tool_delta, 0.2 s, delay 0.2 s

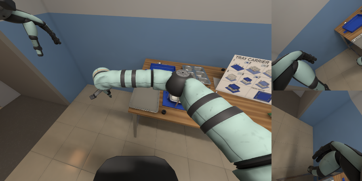R -161 430 351, 19 98 -2, -56 12 82, 21, tips 13 22 104, 18 54 105, 3 57 105. L -311 139 335, 0 100 0, 0 0 -100, 81, tips 13 10 103, 18 -89 104, 3 -90 105. Base. Head 0 42. Camera 607, 0 75 67, 100 0 0

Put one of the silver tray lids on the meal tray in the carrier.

R485492507509486469494t500504499i500497499m500497500 L499500500 B500500500
